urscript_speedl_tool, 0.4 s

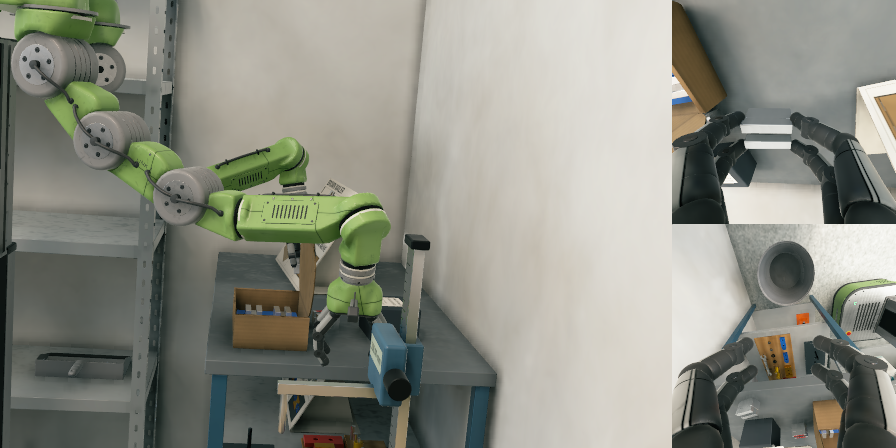R 61 453 1463, 0 97 25, -100 0 2, 66, tips 18 -41 147, 18 41 147, -18 41 147, -18 -41 147. L -43 419 2103, 22 97 -14, 11 12 99, 49, tips 19 14 147, 18 -51 147, -18 -51 147, -18 14 148. Base. Camera 537, 1 15 99, 100 -8 0

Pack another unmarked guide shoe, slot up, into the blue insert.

speedl(in_tool([0.001, 0.000, 0.000, 0.00, 0.00, 0.00]), a=5) # right
rq_move(120) # right
set_thumb([0.000, 0.000, 0.000]) # right
set_index([0.000, 0.000, 0.000]) # right
set_middle([0.000, 0.000, 0.000]) # right
set_ring([0.000, 0.000, 0.000]) # right
speedl(in_tool([-0.057, -0.062, 0.020, 0.04, 0.02, 0.17]), a=5) # left
rq_move(186) # left
set_thumb([0.000, 0.000, 0.000]) # left
set_index([0.000, 0.000, 0.000]) # left
set_middle([0.000, 0.000, 0.000]) # left
set_ring([0.000, 0.000, 0.000]) # left
set_base([0.005, -0.039, 0.192])
